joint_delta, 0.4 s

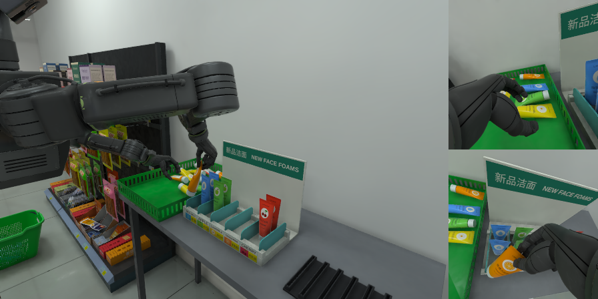R joints 102 39 -113 108 72 -65 112, 525 -110 232, -14 36 -92, 82 -48 -32, 3, tips 13 31 105, 19 47 105, 5 46 106, -9 35 47, -18 35 43. L joints 46 42 -77 112 0 -64 112, 537 87 137, 34 -40 -85, -91 -35 -20, 44, tips 13 -11 104, 20 -67 105, 5 -67 106, -8 -34 55, -18 -33 49. Torso joints 827. Base. Camera -7 -740 535, 69 67 -28, 70 -71 1

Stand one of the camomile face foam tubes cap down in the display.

R541612446537414551300497t502517494i499493497m499490495r500500500l500500500 L609435451342685493277501t500501500i500499499m500499499r500500500l500500500 B500500500
